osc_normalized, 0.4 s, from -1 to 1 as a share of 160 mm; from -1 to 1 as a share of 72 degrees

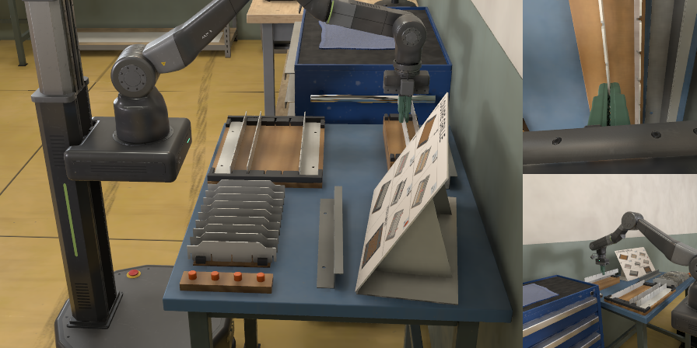R 763 -25 110, 0 0 -100, 100 0 0, 1. Base. Camera 584 -1818 853, -10 89 -45, 100 9 -3

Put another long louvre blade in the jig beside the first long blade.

[-0.563, 0.005, 0.118, 0.007, -0.001, 0.000, 1.00, 0.000, 0.000, 0.000]
